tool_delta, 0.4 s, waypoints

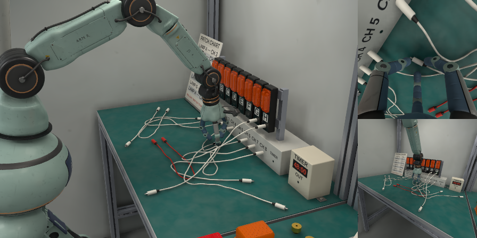R 127 648 1318, 14 98 10, -82 18 -54, 33, tips 0 -24 147, 21 12 147, -21 12 147. Base. Camera 681, -1 40 92, 100 2 0

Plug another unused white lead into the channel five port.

R500509476500500500481t500504500i496498500m503497500 B500500500
